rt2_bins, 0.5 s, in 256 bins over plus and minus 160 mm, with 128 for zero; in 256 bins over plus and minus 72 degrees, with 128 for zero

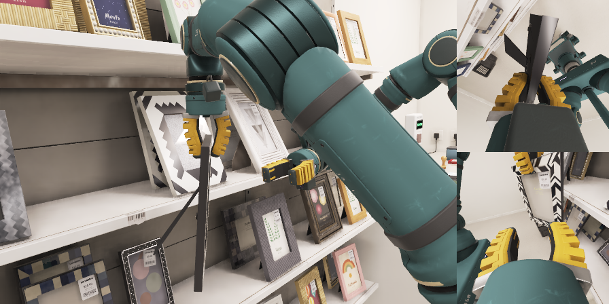R 516 -119 1206, 7 99 -14, 100 -8 -5, 48. L 548 76 1280, 0 0 -100, -77 -64 0, 11. Camera 51 633 1376, 62 -77 -13, -78 -63 -2

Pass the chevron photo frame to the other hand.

0 147 145 101 149 123 136 119 124 108 104 128 128 71 240
